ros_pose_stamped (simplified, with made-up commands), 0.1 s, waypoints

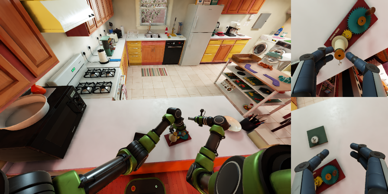R 548 -449 1070, 56 -11 -82, -21 -98 -2, 54, tips 0 -36 146, 12 35 147, -12 35 147. L 447 -262 1040, 1 1 -100, -67 -75 -1, 30, tips 0 25 145, 12 -23 146, -12 -23 146. Base. Camera 130 7 1808, 69 -5 -72, -6 -100 1
right_pose: {position: {x: 0.5476, y: -0.4490, z: 1.0702}, orientation: {x: 0.948, y: -0.106, z: 0.299, w: 0.022}}
right_gripper: {position: 0.0536}
right_thumb: {thumb_x: 0.0000, thumb_y: -0.0358, thumb_z: 0.1456}
right_index: {index_x: 0.0115, index_y: 0.0349, index_z: 0.1467}
right_middle: {middle_x: -0.0115, middle_y: 0.0349, middle_z: 0.1467}
left_pose: {position: {x: 0.4470, y: -0.2620, z: 1.0399}, orientation: {x: -0.934, y: 0.356, z: -0.005, w: 0.006}}
left_gripper: {position: 0.0302}
left_thumb: {thumb_x: 0.0000, thumb_y: 0.0245, thumb_z: 0.1451}
left_index: {index_x: 0.0115, index_y: -0.0229, index_z: 0.1461}
left_middle: {middle_x: -0.0115, middle_y: -0.0227, middle_z: 0.1463}
base: {forward: 0.0000, left: 0.0000, turn_left: 0.000}

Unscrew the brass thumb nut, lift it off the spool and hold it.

right_pose: {position: {x: 0.5474, y: -0.4488, z: 1.0709}, orientation: {x: 0.947, y: -0.104, z: 0.303, w: 0.025}}
right_gripper: {position: 0.0547}
right_thumb: {thumb_x: 0.0000, thumb_y: -0.0361, thumb_z: 0.1456}
right_index: {index_x: 0.0115, index_y: 0.0353, index_z: 0.1470}
right_middle: {middle_x: -0.0115, middle_y: 0.0353, middle_z: 0.1470}
left_pose: {position: {x: 0.4468, y: -0.2627, z: 1.0411}, orientation: {x: -0.849, y: 0.529, z: -0.001, w: 0.001}}
left_gripper: {position: 0.0306}
left_thumb: {thumb_x: 0.0000, thumb_y: 0.0239, thumb_z: 0.1451}
left_index: {index_x: 0.0115, index_y: -0.0228, index_z: 0.1460}
left_middle: {middle_x: -0.0115, middle_y: -0.0233, middle_z: 0.1462}
base: {forward: -0.0003, left: -0.0004, turn_left: 0.000}
